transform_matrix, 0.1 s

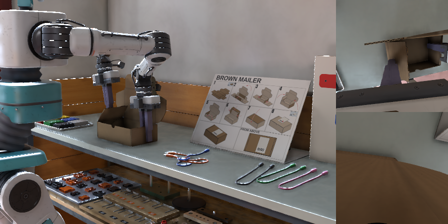R 494 -105 21, 0 -8 -100, 2 -100 8, 13. L 473 106 102, 0 -19 -98, 3 -98 19, 0. Base. Camera -577 -1350 393, 68 72 -16, 73 -69 0
right matrix: 1.000 0.024 0.001 0.494 0.024 -0.996 -0.084 -0.105 -0.001 0.084 -0.996 0.021; gripper: 0.013
left matrix: 1.000 0.031 0.004 0.473 0.031 -0.982 -0.188 0.106 -0.002 0.188 -0.982 0.102; gripper: 0.000
base: 0.000 0.000 0.000

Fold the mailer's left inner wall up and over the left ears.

right matrix: 1.000 0.024 -0.003 0.493 0.024 -0.994 -0.106 -0.104 -0.005 0.106 -0.994 0.019; gripper: 0.008
left matrix: 1.000 0.030 0.009 0.474 0.031 -0.992 -0.124 0.087 0.005 0.124 -0.992 0.100
